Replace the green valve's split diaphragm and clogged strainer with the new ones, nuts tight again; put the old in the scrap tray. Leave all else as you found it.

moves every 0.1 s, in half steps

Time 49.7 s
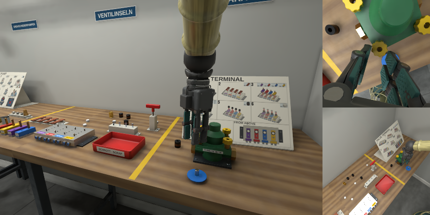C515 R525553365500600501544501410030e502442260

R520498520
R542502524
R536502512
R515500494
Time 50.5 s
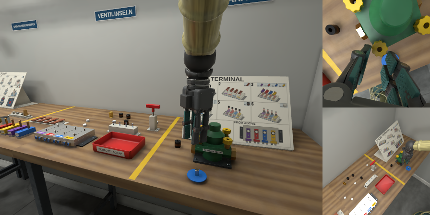C515 R525553365500600501544501410030e502442259

R519500522
R541502526
R536500512
R513500492
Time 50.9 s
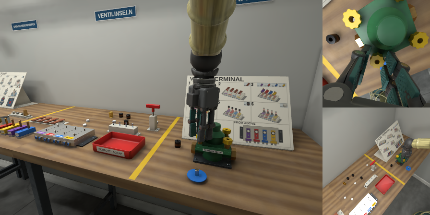C515 R531553369500600500544500410030e505445262

R481498476
R458496473
R462496487
R486496505
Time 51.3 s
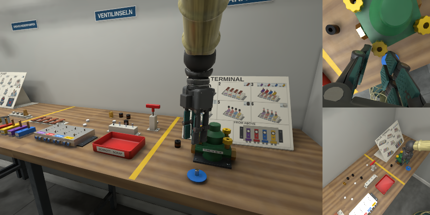C515 R525553365500600501544501410030e502442259

R519500522
R542502524
R536502512
R515502494
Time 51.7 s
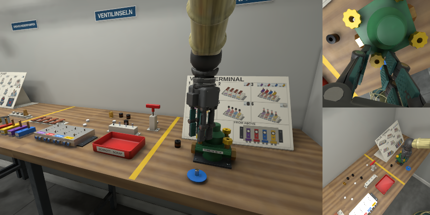C515 R531553369500600500544500410030e505445262

R480498477e496488479
R458496473e482482477
R464496485
R486496505
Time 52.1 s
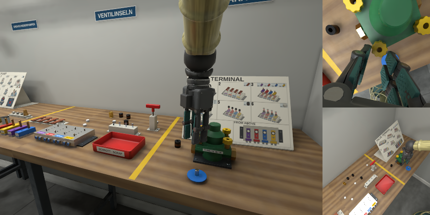C515 R525553365500600501544501410030e502442259

R519498522
R541502526
R532502521
hold
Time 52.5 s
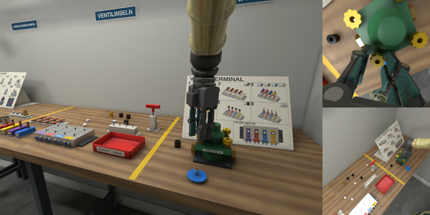C515 R531553369500600500544500410031e505445262

hold
R502500494
R502500484
R481498476
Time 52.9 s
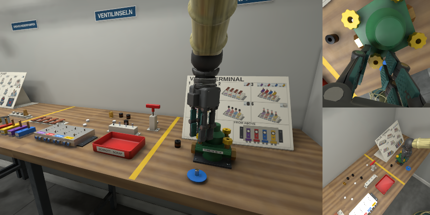C515 R531553368500600500544500410031e505445261

R459498474
R464496485
R486496505
R519500522
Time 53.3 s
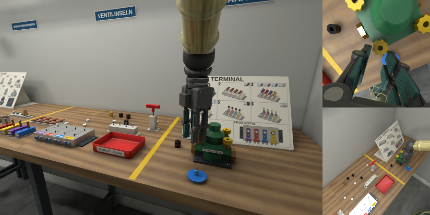C515 R525552366500600501544501410030e501442260

R541502526
R534500511
R513500492
R480498477
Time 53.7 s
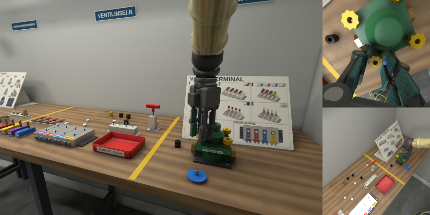C515 R531553368500600500544500410031e505444261

R458498473e483482480
R462498487
R486498505
R519498522
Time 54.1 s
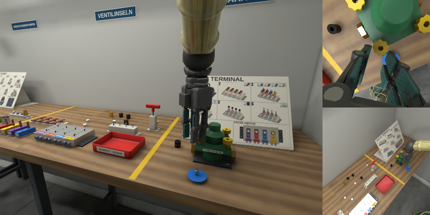C515 R525552366500600501544501410030e502442260

R542500524
R536500512
R515500494
R480498477
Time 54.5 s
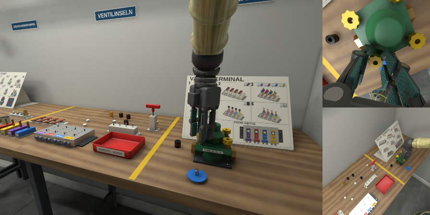C515 R531552368500600500544500410031e505444261

R459496474500500500503
R475496486
R502498507500508500500
R510502517500544500500
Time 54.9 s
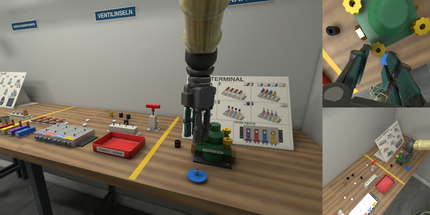C515 R527552366500600501542500409034e502443260

R501500516500582500500e440504533
R492498517498598499500
R498498513498592499486
R503502510500558500500
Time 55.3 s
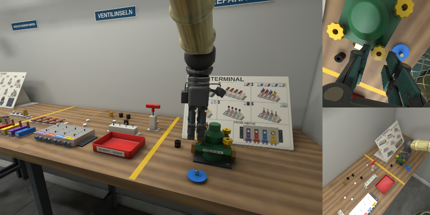C515 R527552369500600500478500402034e487444267

hold
R500500500500502500500
R500500497500492500500
R498498493500456500500
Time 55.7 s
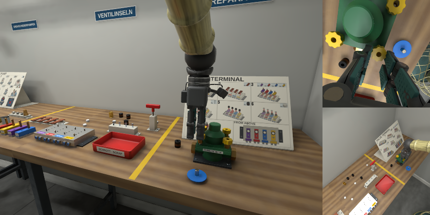C515 R527552370500600500471500404026e486444268

R498498489500420500490
R499498484502402501500
R502498484502398501500e593498460
R505498486502398501500e597504460
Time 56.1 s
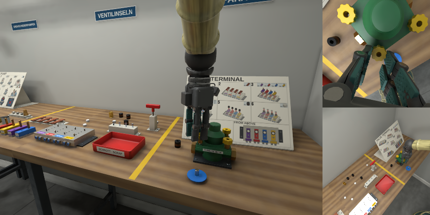C515 R527552367501600500537500407026e500443261

R507498488500398503500
R508498489500398503500
R512496491502406501500
R508494493502440501500
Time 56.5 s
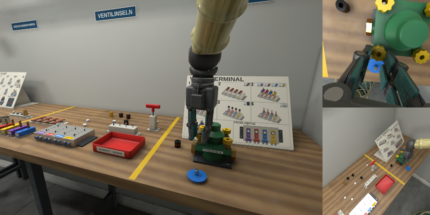C515 R529552365501600500591499458026e519446255

R502492497
R500492497499498502500
hold
hold
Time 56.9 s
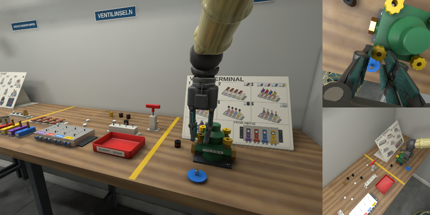C515 R530552365500600500594500466026e521447254

R500496497500502500510
R500498497500510500508
R494500501500544500500e471492508
R488502509500582500500
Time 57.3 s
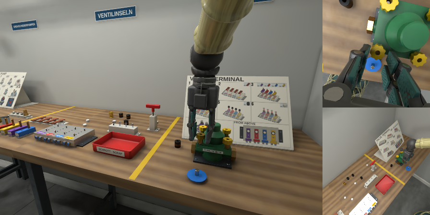C515 R529552364500600500588500453034e518446255

R486500512500598500500
R489498512500600500500
R493500512500602500500
R496500515499602502500e422498534
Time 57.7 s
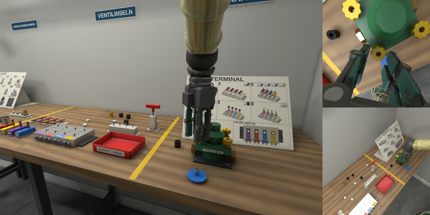C515 R527552367500600501532500405034e499443262

R498500513499600502500e428504536
R502500511498594499486e429508534
R501500508498558499500e454506521
R499500504500520500500
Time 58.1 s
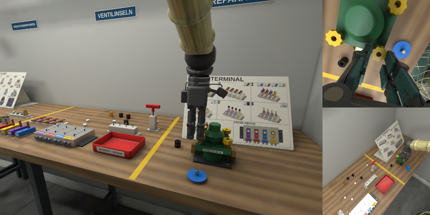C515 R527552370500600500470500405027e486444268

R500500500
R500500497501492498500
R498500493501456498500
R498500489500418500490
